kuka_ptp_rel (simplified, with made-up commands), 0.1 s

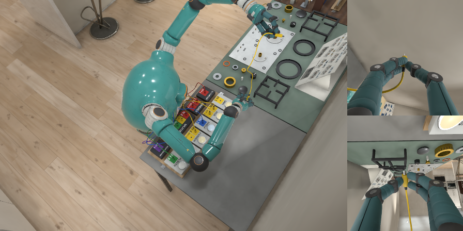R joints 82 65 -54 114 79 -40 -81, 542 -27 152, 42 72 -55, -87 49 -1, 6, tips 0 -12 145, 12 12 147, -12 12 146. L joints 154 59 -97 66 -40 36 -9, 604 4 631, 63 -76 -18, 12 -13 98, 0, tips 0 8 145, 12 -3 145, -12 -13 146. Torso joints 442. Base. Camera 384 -852 1475, -17 46 -87, 98 11 -13

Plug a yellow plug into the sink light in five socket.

R: GRIP(0.0)
R: SET_thumb({thumb_x 0.0, thumb_y -3.7, thumb_z 1.9})
R: SET_index({index_x 0.0, index_y 2.8, index_z 1.4})
R: SET_middle({middle_x 0.0, middle_y 2.8, middle_z 1.3})
